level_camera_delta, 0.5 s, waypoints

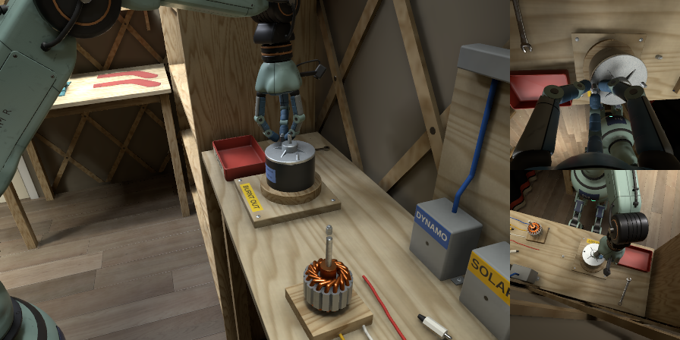R 37 315 726, 3 100 -9, -24 -8 -97, 14, tips 0 -15 146, 13 7 147, -13 8 146. Base. Camera 442, -3 48 88, 100 6 0

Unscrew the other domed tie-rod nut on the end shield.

R500501500500500500486t500510497i489494496m509494497
